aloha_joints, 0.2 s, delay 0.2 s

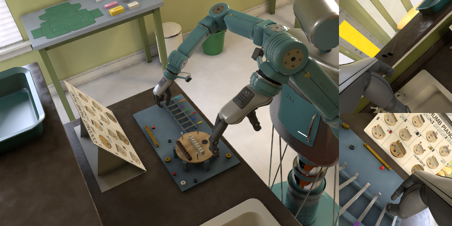R joints 96 83 -110 101 69 -38 29, 477 -465 48, 0 0 -100, 100 1 0, 4, tips 15 33 124, 16 60 125, 6 44 74. L joints 126 20 -56 46 63 -108 20, 564 240 525, 0 0 -100, -100 0 0, 96, tips 15 12 123, 21 -106 124, 4 -106 125. Torso joints 356. Base. Camera 876 701 1137, -25 -69 -68, -89 44 -13
[2.200, 0.353, -0.981, 0.805, 1.099, -1.883, 0.346, 1.00, 0.015, 0.012, 0.123, 0.021, -0.106, 0.124, 0.004, -0.106, 0.125, 1.682, 1.455, -1.917, 1.767, 1.197, -0.657, 0.504, 0.04, 0.015, 0.033, 0.124, 0.016, 0.060, 0.125, 0.006, 0.044, 0.074, 0.356, 0.000, 0.000, 0.000]

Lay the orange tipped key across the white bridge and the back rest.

[2.200, 0.353, -0.981, 0.805, 1.099, -1.883, 0.347, 1.00, 0.015, 0.012, 0.123, 0.021, -0.106, 0.124, 0.004, -0.106, 0.125, 1.667, 1.449, -1.923, 1.761, 1.183, -0.638, 0.517, 0.03, 0.015, 0.036, 0.124, 0.016, 0.059, 0.125, 0.006, 0.044, 0.074, 0.356, 0.000, 0.000, 0.000]
